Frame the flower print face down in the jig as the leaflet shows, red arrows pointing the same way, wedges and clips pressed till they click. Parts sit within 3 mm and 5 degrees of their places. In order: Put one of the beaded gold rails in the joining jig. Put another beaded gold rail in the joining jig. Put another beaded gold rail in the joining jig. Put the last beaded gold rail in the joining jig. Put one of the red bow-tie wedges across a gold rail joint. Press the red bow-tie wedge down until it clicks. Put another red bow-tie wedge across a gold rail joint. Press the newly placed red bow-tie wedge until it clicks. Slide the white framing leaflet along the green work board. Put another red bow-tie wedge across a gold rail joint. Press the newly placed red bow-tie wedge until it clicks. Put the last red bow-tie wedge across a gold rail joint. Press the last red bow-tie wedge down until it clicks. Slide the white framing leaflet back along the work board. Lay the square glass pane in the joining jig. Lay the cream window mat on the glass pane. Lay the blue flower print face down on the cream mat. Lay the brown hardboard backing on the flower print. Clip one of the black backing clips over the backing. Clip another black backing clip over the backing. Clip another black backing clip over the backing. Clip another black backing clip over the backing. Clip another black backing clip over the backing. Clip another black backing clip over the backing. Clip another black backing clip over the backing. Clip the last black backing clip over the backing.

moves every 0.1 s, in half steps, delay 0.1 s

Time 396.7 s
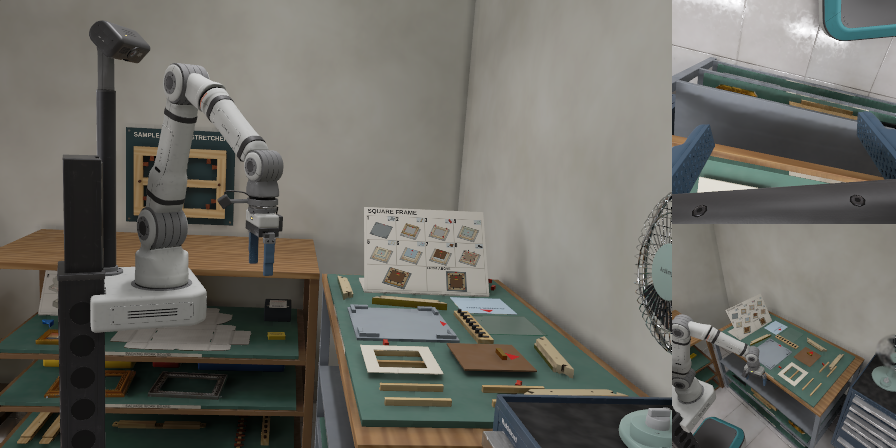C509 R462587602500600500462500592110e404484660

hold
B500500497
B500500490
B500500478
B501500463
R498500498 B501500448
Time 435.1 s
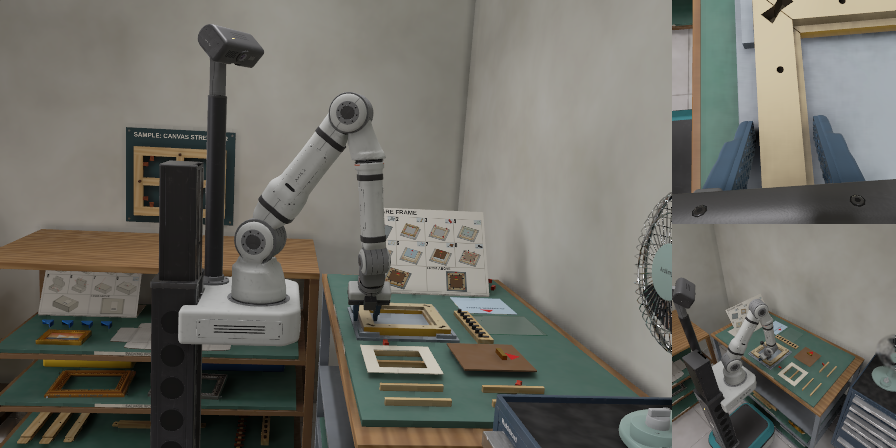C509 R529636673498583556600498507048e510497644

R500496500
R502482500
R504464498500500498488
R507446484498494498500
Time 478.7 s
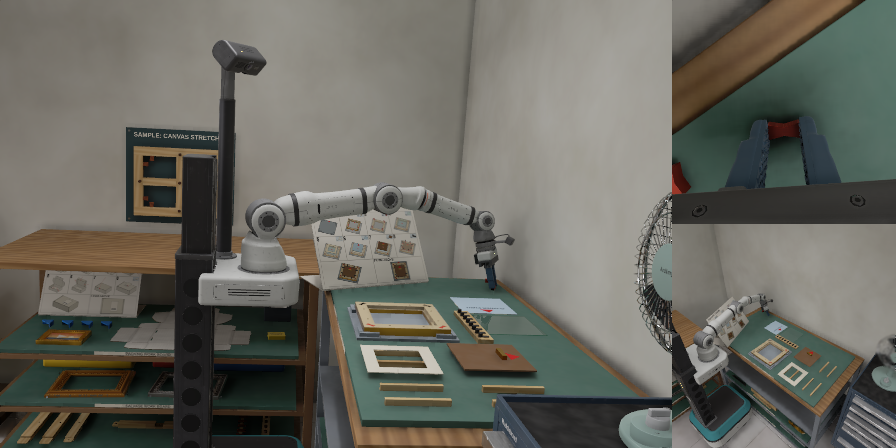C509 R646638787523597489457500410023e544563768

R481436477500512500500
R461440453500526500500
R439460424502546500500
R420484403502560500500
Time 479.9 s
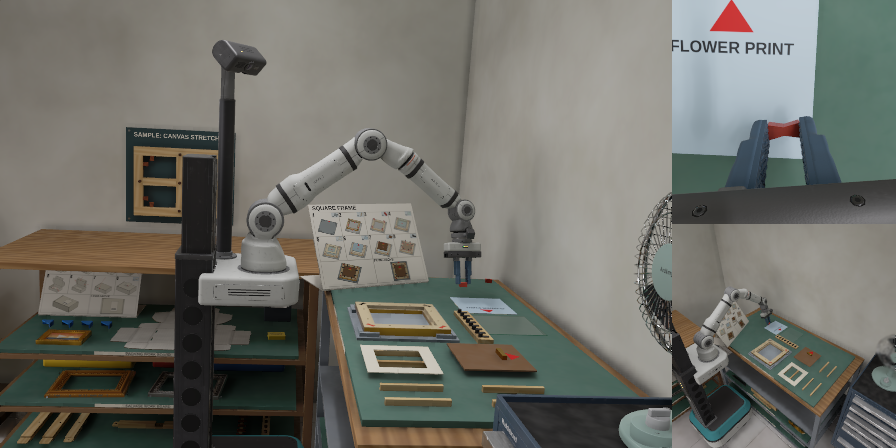C509 R607625740504597475401501487023e527517747

R410498396500566502500
R412500398500564502500
R412500400500564502500
R418500407500560502500
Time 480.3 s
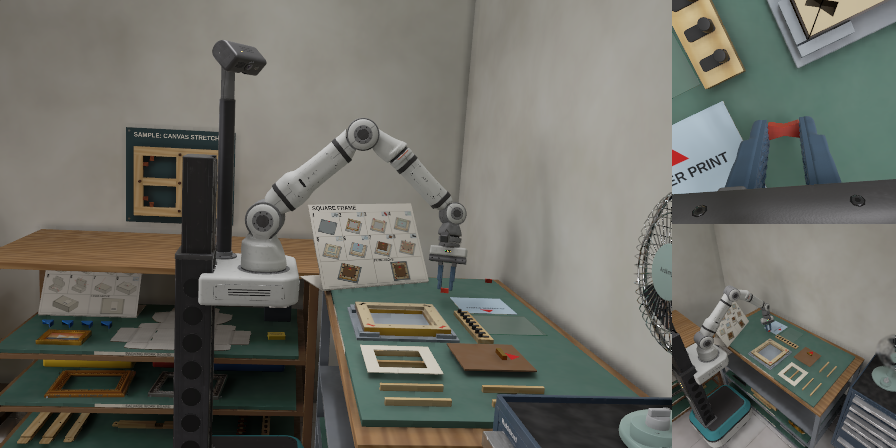C509 R589625718492597476406500534023e521510736

R435498426500548502500
R453500447498534502500
R476500472498518500500
hold
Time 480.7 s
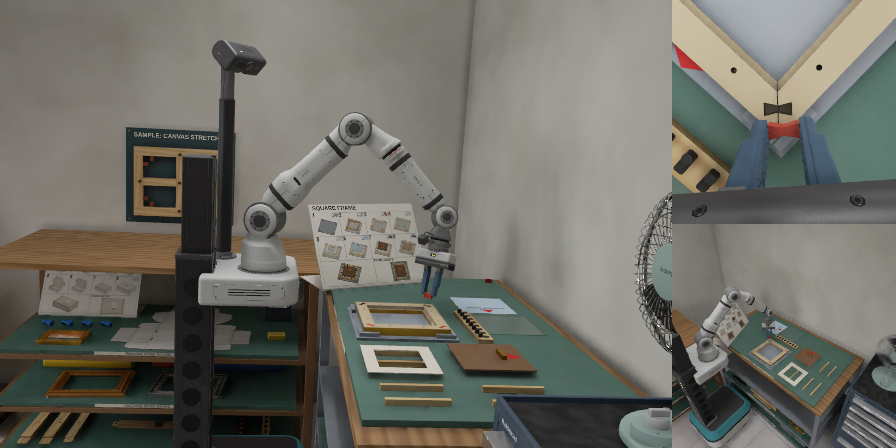C509 R575625702483597481423500564023e516507727

R500498500500500500500
hold
R502502500
R504512496502500498500
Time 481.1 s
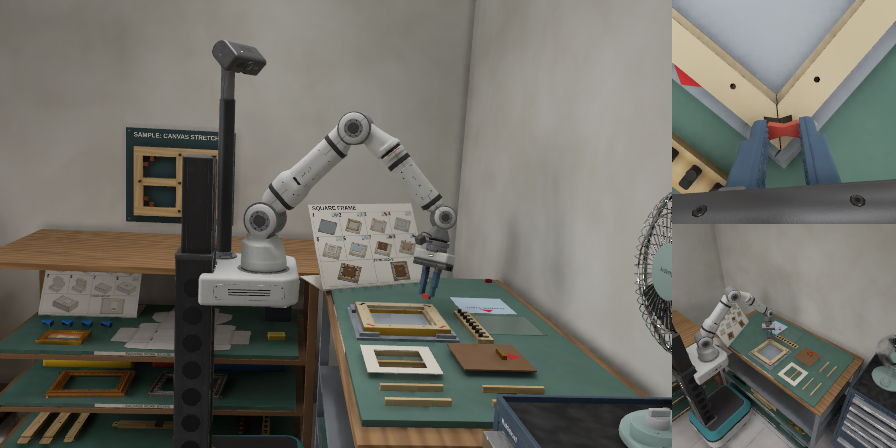C509 R574625701483597481425500566023e516506726

R506522492504500496500
R504524494
R502520498
R500516500
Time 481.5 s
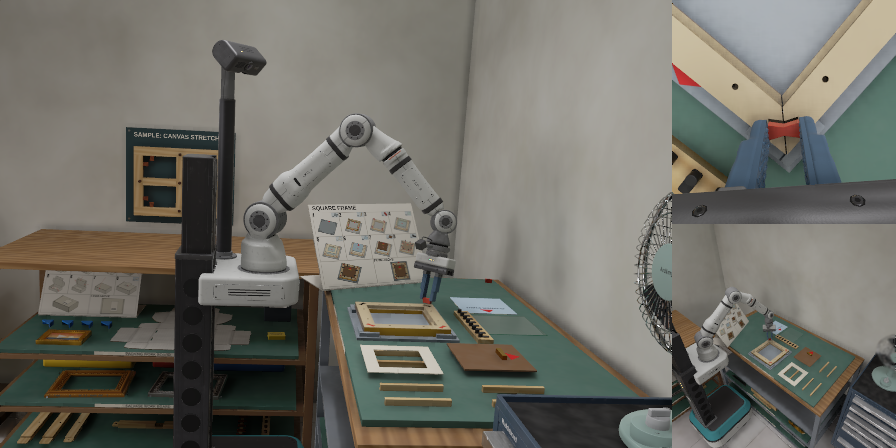C509 R575629700484597483425500566023e517508725

R500514500
R500510500
hold
hold
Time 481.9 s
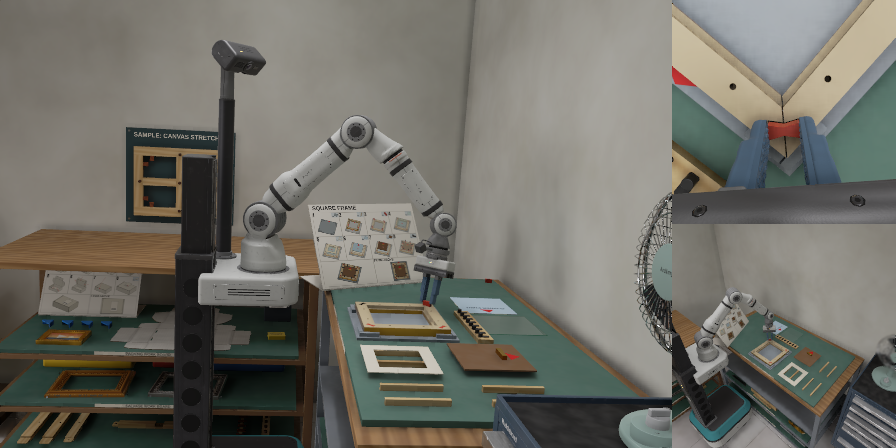C509 R575630700485597482425500566023e518509725

R500508500
R500506500
R500504500
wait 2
R502504500
hold
R502504502
R500504502
R498504502
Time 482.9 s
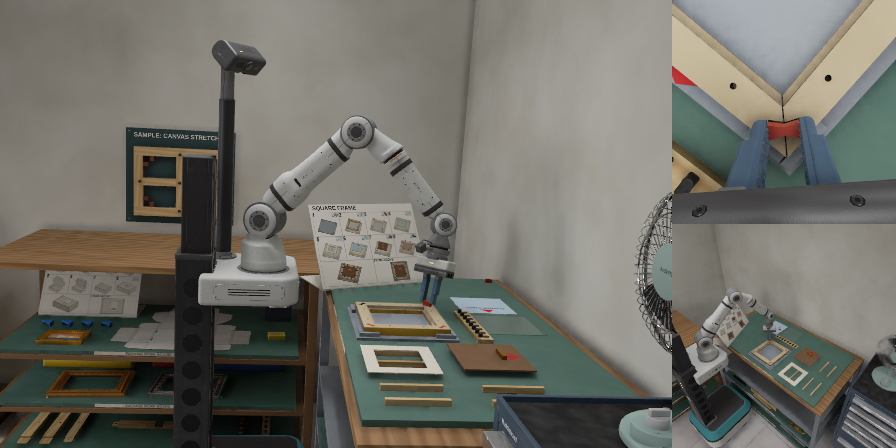C509 R575630700484597482425500566023e519509725

hold
R496504500
R496504498
R498504498
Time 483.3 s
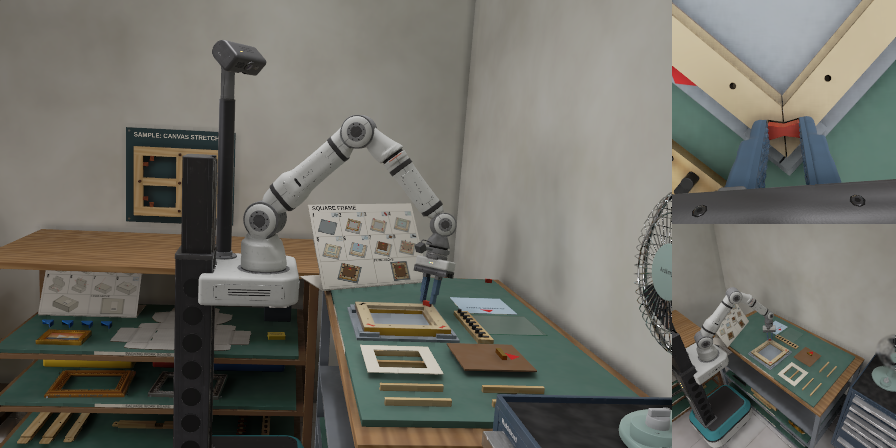C509 R575630700485597483425500566023e518509725

R500504496
R504502498
hold
R502500502
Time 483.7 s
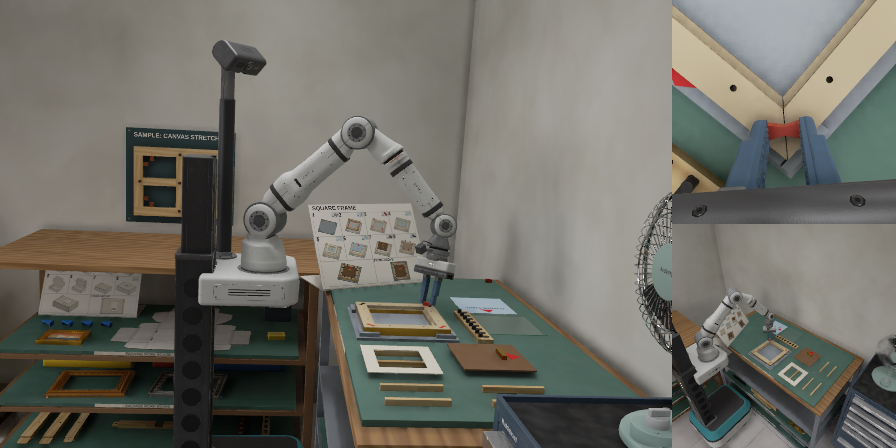C509 R575631700484597483425500566023e519509724

R502500502
hold
R500500502
hold
hold
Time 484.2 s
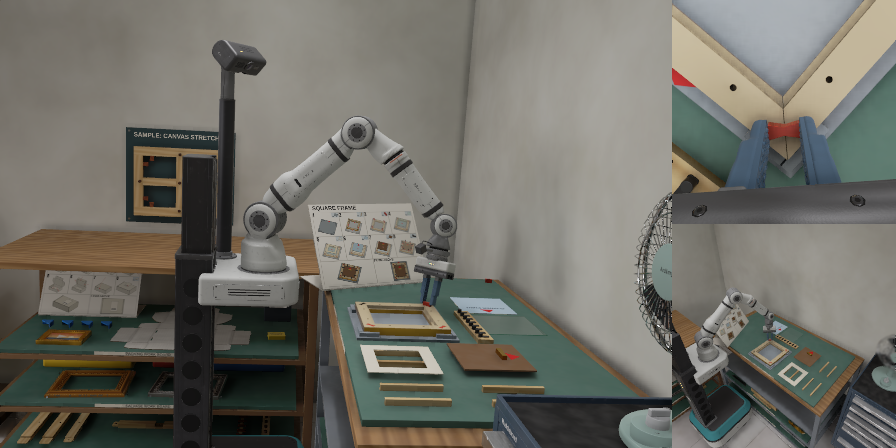C509 R575631700484597483425500566023e519510725

hold
R500500500
R500502500
R500504500
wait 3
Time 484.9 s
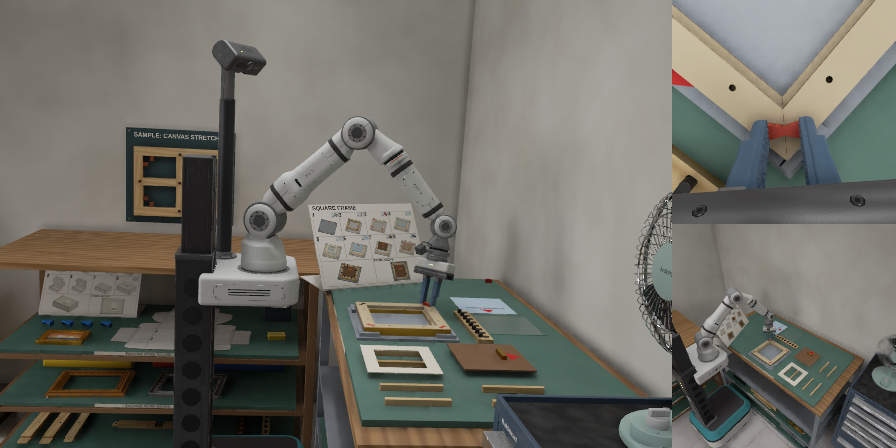C509 R575632700484597483425500566023e519510725

R500500500500500500510
R500500500500500500507
hold
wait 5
R496494498500500500483
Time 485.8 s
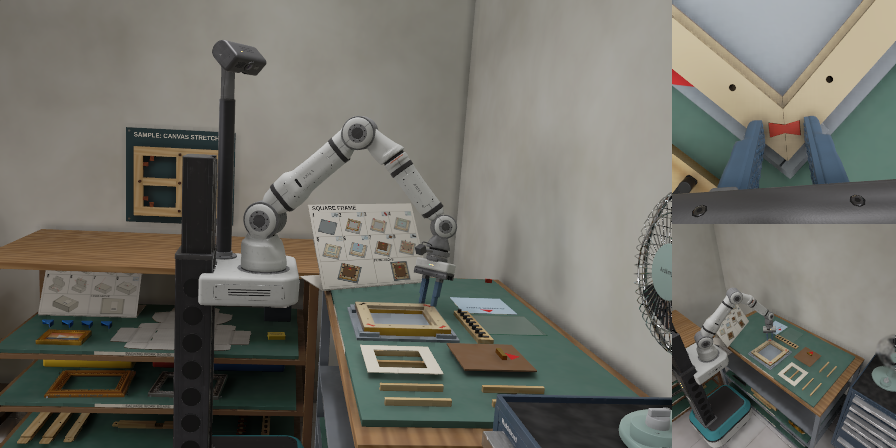C509 R575632700484597483425500566030e519510725

R491486491
R489486489
R493492492
R498502498
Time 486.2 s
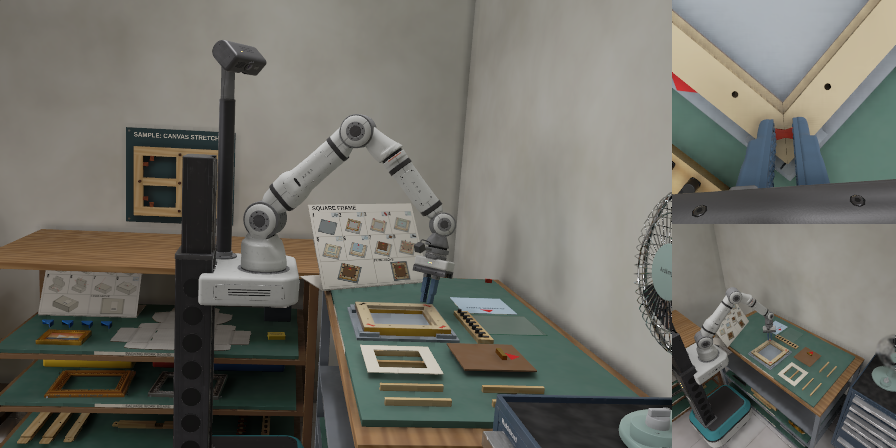C509 R574630699485597483425500566013e517508724

R500510500
R500514500
R500514500
R500508500
